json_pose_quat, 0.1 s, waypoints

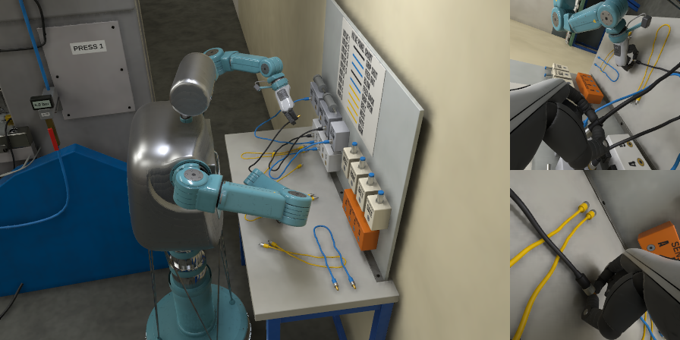R 383 -59 -1, 3 -26 -97, 100 9 0, 0, tips 18 36 106, 19 54 107, 7 44 68. L 459 216 257, 44 0 -90, 0 100 0, 2, tips 18 -34 107, 19 -57 108, 7 -45 63. Base. Camera 108 -1332 1245, 10 79 -61, 99 -14 -2
{"right": {"position": [0.383, -0.059, -0.001], "rotation": [0.097, 0.669, 0.732, -0.088], "gripper": 0.000, "thumb": [0.018, 0.036, 0.106], "index": [0.019, 0.054, 0.107], "middle": [0.007, 0.044, 0.068]}, "left": {"position": [0.459, 0.216, 0.257], "rotation": [0.224, 0.000, 0.975, 0.001], "gripper": 0.002, "thumb": [0.018, -0.034, 0.107], "index": [0.019, -0.057, 0.108], "middle": [0.007, -0.045, 0.063]}, "base": [0.000, 0.000, 0.000]}

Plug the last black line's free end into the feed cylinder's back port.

{"right": {"position": [0.384, -0.059, -0.002], "rotation": [0.098, 0.669, 0.731, -0.089], "thumb": [0.018, 0.034, 0.106], "index": [0.019, 0.057, 0.106], "middle": [0.007, 0.044, 0.069]}, "left": {"rotation": [0.223, 0.000, 0.975, 0.001], "gripper": 0.000, "thumb": [0.019, -0.044, 0.103], "index": [0.020, -0.048, 0.103], "middle": [0.007, -0.045, 0.062]}, "base": [0.000, -0.001, 0.000]}
